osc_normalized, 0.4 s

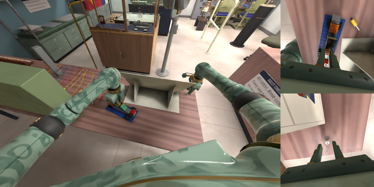R 495 -497 47, 1 0 -100, 93 -36 1, 34. L 459 41 124, -1 0 -100, 76 -64 -1, 14. Base. Camera 124 -17 614, 60 -14 -79, -23 -97 0

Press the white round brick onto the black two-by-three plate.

[0.000, 0.000, 0.000, 0.000, 0.000, 0.000, 0.39, 0.003, 0.000, -0.030, -0.007, 0.002, 0.000, 1.00, 0.000, 0.000, 0.000]
